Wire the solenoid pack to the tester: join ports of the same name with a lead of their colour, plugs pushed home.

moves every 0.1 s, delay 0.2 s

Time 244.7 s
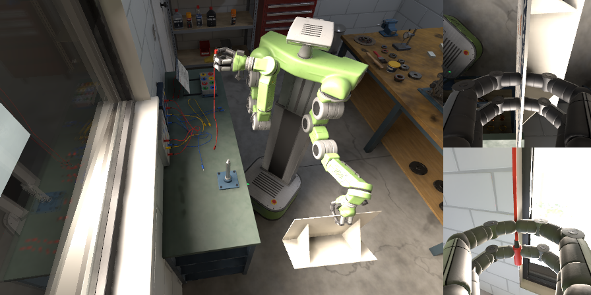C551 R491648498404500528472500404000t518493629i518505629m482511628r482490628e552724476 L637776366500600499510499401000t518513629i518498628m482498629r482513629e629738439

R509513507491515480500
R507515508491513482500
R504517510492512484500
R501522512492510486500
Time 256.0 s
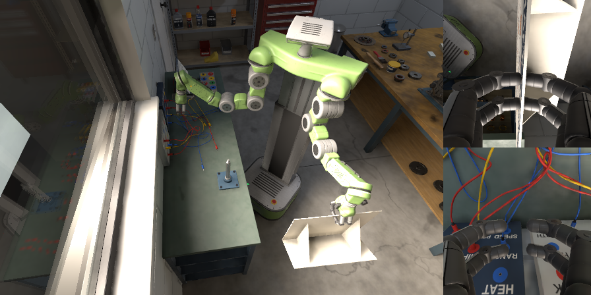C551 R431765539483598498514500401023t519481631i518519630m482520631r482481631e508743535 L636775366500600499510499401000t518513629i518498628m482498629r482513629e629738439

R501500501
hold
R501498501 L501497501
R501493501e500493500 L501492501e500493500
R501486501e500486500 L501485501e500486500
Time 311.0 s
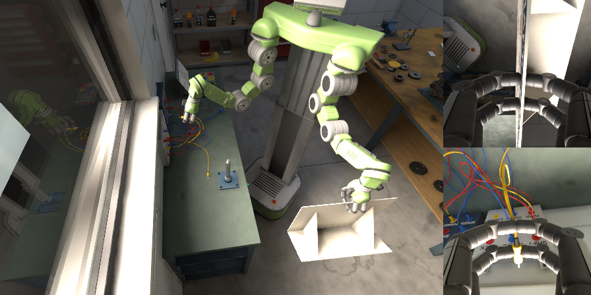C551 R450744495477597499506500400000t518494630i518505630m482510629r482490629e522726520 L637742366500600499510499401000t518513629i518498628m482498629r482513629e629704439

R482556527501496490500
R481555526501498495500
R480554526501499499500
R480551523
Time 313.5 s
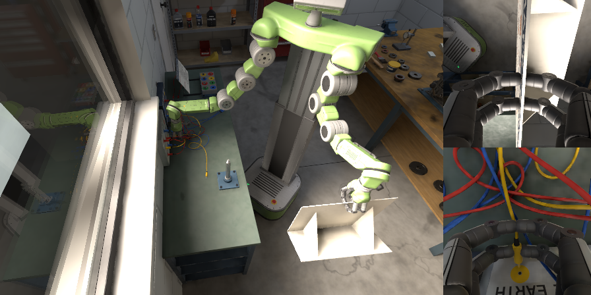C551 R424801516494600499509500400000t518494630i518505630m482510629r482490629e504729526 L636742366500600499510499401000t518513629i518498628m482498629r482513629e629704439

R494500500
R494499500
R494498500
R494497500
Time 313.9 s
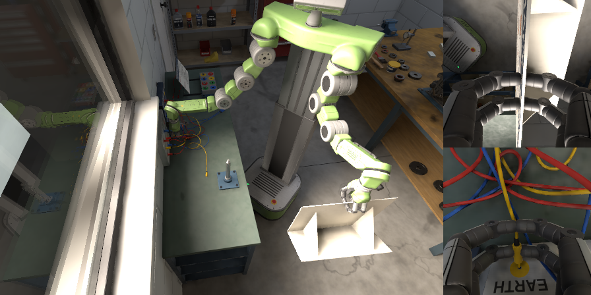C551 R422801516494600499508499400000t518494630i518505630m482510629r482490629e501728525 L637742366500600499510499401000t518513629i518498628m482498629r482513629e629704439

R494498500r500530476
R493498501
R492498500
R492498500
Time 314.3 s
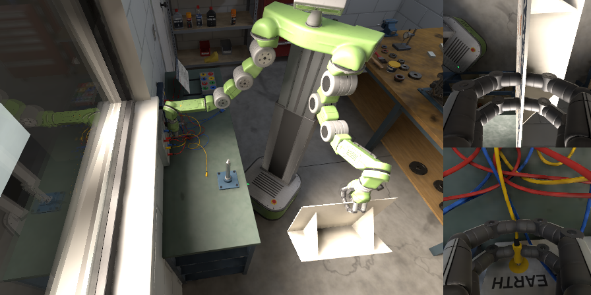C551 R420801515495600499509499400000t518494630i518505630m482510629r482490629e499726525 L637742366500600499510499401000t518513629i518498628m482498629r482513629e629704439

R490498500
R489498500
R489498500
R491498500
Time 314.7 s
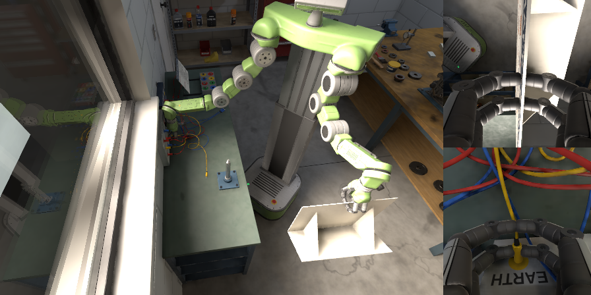C551 R418801515495600499508499400000t518494630i518505630m482510629r482490629e496724525 L637742366500600499510499401000t518513629i518498628m482498629r482513629e629704439

hold
hold
R492498501
R496498501
R500499502
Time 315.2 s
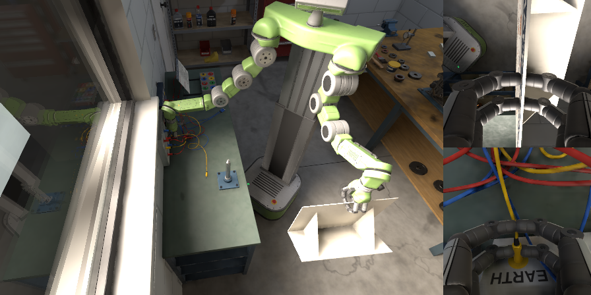C551 R418801515494600499508499400000t518494630i518505630m482510629r482489629e496724525 L637742366500600499510499401000t518513629i518498628m482498629r482513629e629704439

R501499502
hold
hold
R500499501500500500500
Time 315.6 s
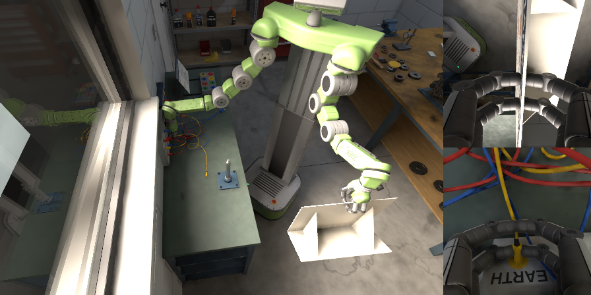C551 R418801515494600499509499400000t518494630i518505630m482510629r482490629e498725525 L636742366500600499510499401000t518513629i518498628m482498629r482513629e629704439

Rm500470476
Rt500513489i500478482m500477484r500522484
Rt500499498i500498495m500494496r500506496
Rt500488501i500513501m500507501r500493501
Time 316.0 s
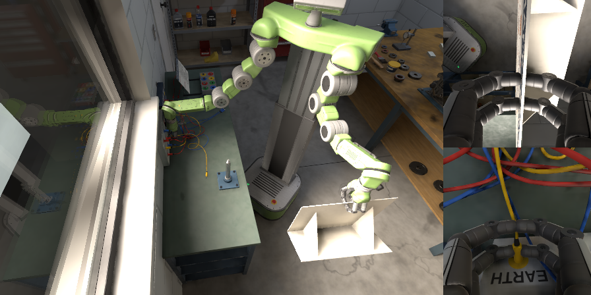C551 R418801515494600499509499400000t518494630i518504630m482510629r482490629e498725525 L636742366500600499510499401000t518513629i518498628m482498629r482513629e629704439

Rt500487500i500516501m500509501r500491501
Rt500488502i500515502m500509502r500491502
Rt500496501i500507501m500507501r500495501
Ri500501501m500505501r500499501
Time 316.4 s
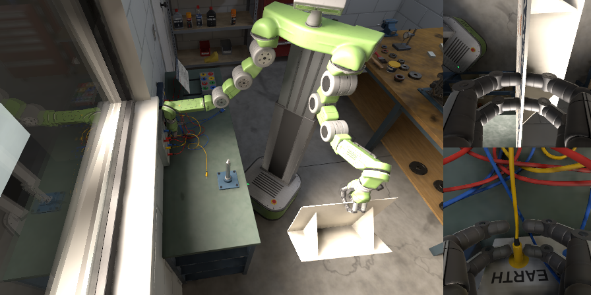C551 R418801515494600499509500400022t518480630i518519630m482518630r482481630e498725525 L636742366500600499510499401000t518513629i518498628m482498629r482513629e629704439

Rt500502500i500499500r500501500
hold
Ri500499500m500500501
R502497501m500499500
R503493501m500498500
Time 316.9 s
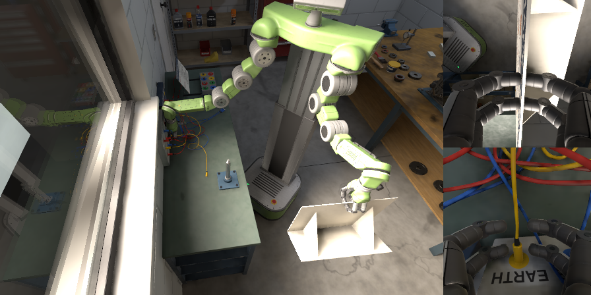C551 R418801515494600499509500400023t518481631i518520631m482523631r482481631e497725525 L636742366500600499510499401000t518513629i518498628m482498629r482513629e629704439

R506485503500503500500
R509478505500506500500m500498500
R513468508500511501500
R516459511500517501500m500498500
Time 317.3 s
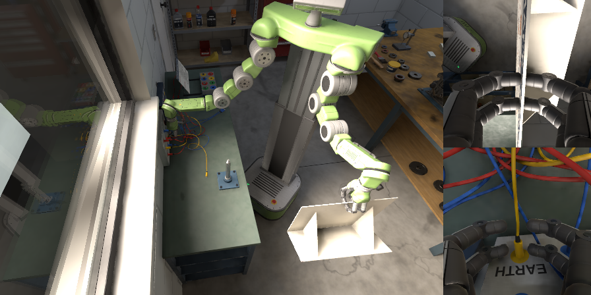C551 R420795516494600499505500400022t518481631i518519631m482521631r482481631e501727526 L636742366500600499510499401000t518513629i518498628m482498629r482513629e629704439

R519453515500524501500m500499499
R521452518500529501500
R523459521501533501500
R524468522501536501500
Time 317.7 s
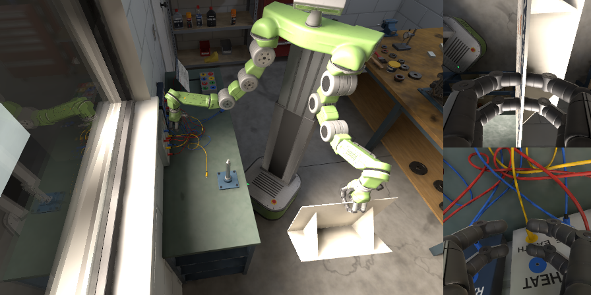C551 R428775523491600502469499405022t518481631i518519631m482519630r482481631e508730528 L636742366500600499510499401000t518513629i518498628m482498629r482513629e629704439

R526480524501539501500
R527489526501542500500
R529496527502543500500
R529499527502544500500
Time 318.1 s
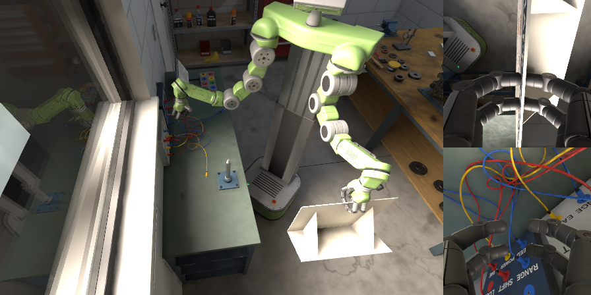C551 R438768531491599507428499430022t518481631i518519631m482519630r482481631e515733530 L636742366500600499510499401000t518513629i518498628m482498629r482513629e629704439

R529501527503544500500
R529501527503544500500 Lt500490493m500517486
R528502527503543500500
R528505526502542499500
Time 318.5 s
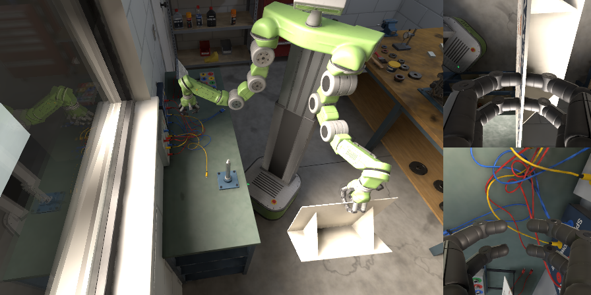C551 R449768542497599514401499485022t518481631i518519631m482519630r482481631e522735532 L636742366500600499510499401000t518513629i518498628m482498629r482513629e629704439

R527513525502541498500
R526522525502539498500
R524533523503536499500
R521541521502532499500
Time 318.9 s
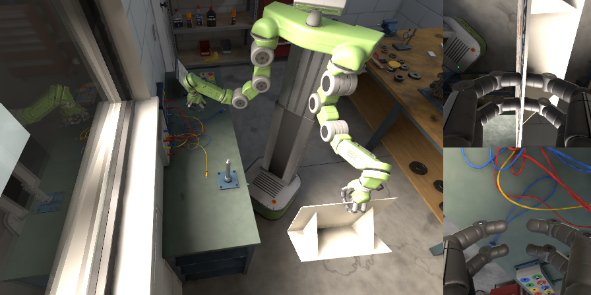C551 R461772552508598516409500543022t518481631i518519631m482519630r482481631e528735534 L637742366500600499510499401000t518513629i518498628m482498629r482513629e629704439

R518542518501527499500
R515536515501523499500
R511526510501516500500
R507517507501510500500
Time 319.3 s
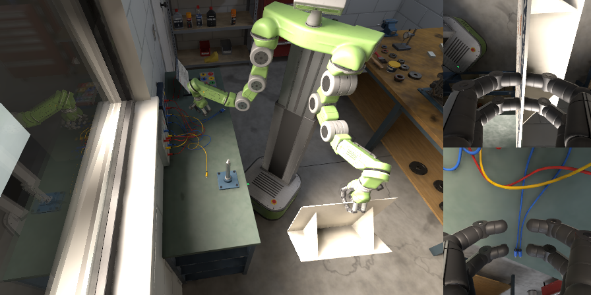C551 R469789559516598513434501575022t518481631i518519631m482519630r482481631e533741535 L636742366500600499510499401000t518513629i518498628m482498629r482513629e629704439

R504508503500505500500
R502502501500502500500
hold
hold
